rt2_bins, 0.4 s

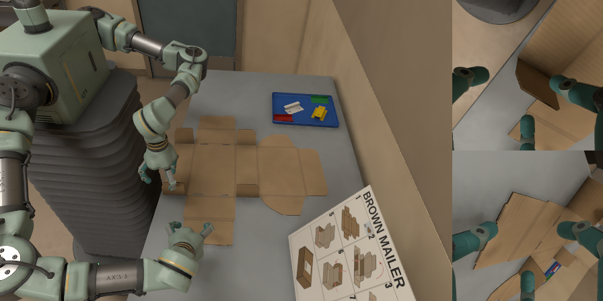R 449 -316 68, -5 70 -71, -5 71 70, 73, tips 0 -45 147, 38 22 147, -39 22 147. L 338 -151 96, 0 0 -100, 35 94 0, 67, tips 0 36 147, 47 -27 146, -30 -18 146. Base. Camera 582 -693 802, -7 70 -72, 99 10 0

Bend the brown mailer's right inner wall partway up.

0 123 131 118 128 128 128 123 128 128 128 128 128 128 128 128 128 128 127 115 128 128 128 134 128 128 128 128 128 128 128 128 128 128 128 128
